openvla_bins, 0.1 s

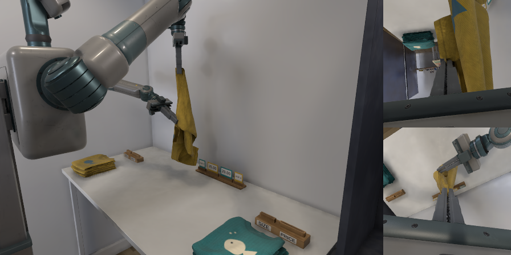R -59 -268 1173, 2 98 21, -12 -21 97, 3. L -72 -32 1188, 65 58 -49, 69 -17 70, 2. Base. Camera 582, -2 -97 -22

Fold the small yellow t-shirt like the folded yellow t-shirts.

130 128 127 128 123 127 1 127 126 129 129 128 130 6 128 128 128
